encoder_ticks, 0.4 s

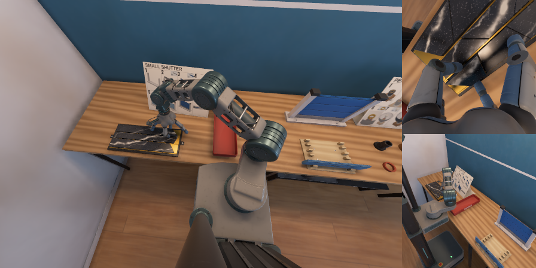R joints 15 -77 58 70 -17 55 76, 376 403 803, -18 1 -98, 98 2 -18, 43, tips 0 -32 158, 107 0 151, 0 30 157, -107 0 151. Torso joints 583. Base. Head 6 63. Camera 3 169 1534, 45 4 -89, 10 -100 0
2216,1167,2704,2846,1851,2679,2910,43,0,-32,158,107,0,151,0,30,157,-107,0,151,583,0,0,2048,2112,2765

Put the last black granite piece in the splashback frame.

2217,1165,2705,2847,1856,2676,2907,51,0,-37,158,106,0,152,0,35,157,-106,0,151,582,0,0,2048,2110,2764
